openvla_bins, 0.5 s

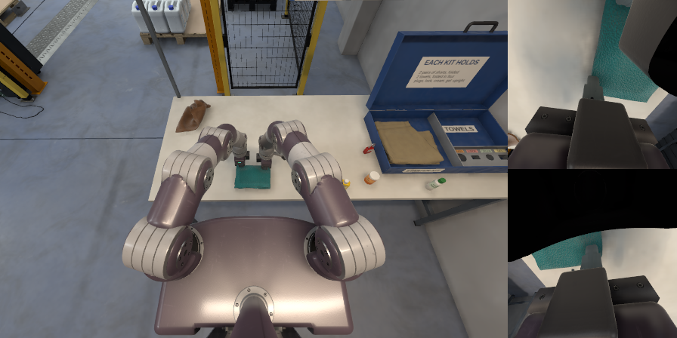R 59 -8 1053, 0 48 88, 0 -88 48, 0. L -66 -22 1059, 0 46 89, 0 89 -46, 0. Base. Head 0 62. Camera 1757, 0 -47 -88

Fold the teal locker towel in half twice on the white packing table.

129 119 114 117 128 128 76 127 120 113 117 128 128 76 128 128 128 128 128
